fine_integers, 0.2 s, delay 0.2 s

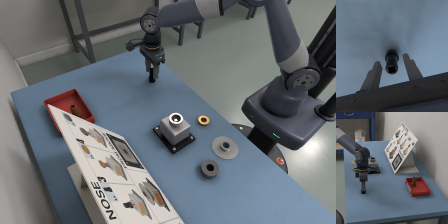R 436 -407 47, 0 0 -100, -4 -100 0, 45. Camera 837 156 612, -43 -48 -76, -78 62 6
43640,-40682,4658,-31389,678,-25,4540

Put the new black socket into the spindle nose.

43659,-40631,4236,-31393,680,-31,1240
